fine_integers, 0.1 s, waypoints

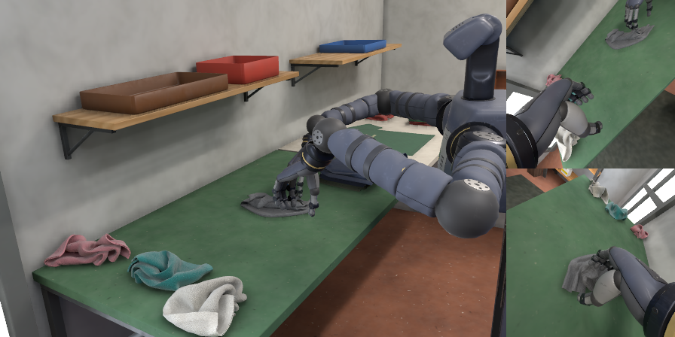R 525 -156 59, 1 2 -100, 38 93 2, 66, tips 15 7 125, 21 87 125, 4 88 125, -13 90 121, -28 91 108. L 460 289 193, 0 0 -100, -82 58 0, 52, tips 15 -13 124, 21 -80 125, 4 -80 125, -13 -81 122, -27 -83 109. Base. Camera 271 1321 647, 27 -91 -32, -96 -26 -5
52539,-15635,5938,6026,30821,383,6553,1508,720,12452,2089,8730,12539,402,8817,12535,-1254,8961,12128,-2788,9113,10828,45954,28875,19254,-14432,27894,-28,5165,1469,-1330,12403,2136,-7987,12503,385,-8003,12503,-1260,-8097,12161,-2714,-8306,10921,0,0,0

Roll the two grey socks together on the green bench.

52916,-15140,4345,5837,30885,365,6821,1495,526,12450,2091,8890,12539,402,8917,12535,-1260,9013,12129,-2696,8924,10913,45933,28843,19279,-14478,27781,30,5108,1476,-1352,12403,2132,-7962,12505,390,-7924,12502,-1257,-8112,12163,-2704,-8306,10921,-2,0,0
